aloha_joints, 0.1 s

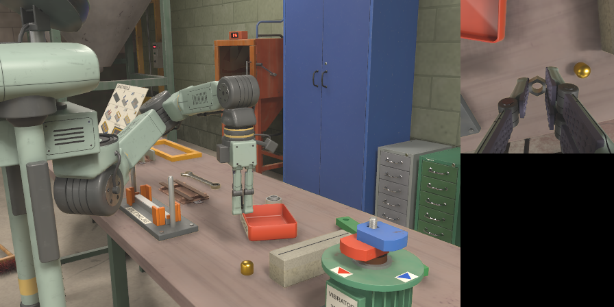R joints -43 105 62 130 61 100 -75, 511 -138 122, 0 0 -100, -30 -96 0, 18. Torso joints 618. Base. Camera -36 -959 469, 52 82 -23, 84 -54 -2
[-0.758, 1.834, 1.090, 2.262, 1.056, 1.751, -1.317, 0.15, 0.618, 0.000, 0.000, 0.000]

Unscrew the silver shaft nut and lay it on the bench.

[-0.771, 1.759, 1.190, 2.341, 1.170, 1.704, -1.237, 0.00, 0.618, 0.000, 0.000, 0.000]
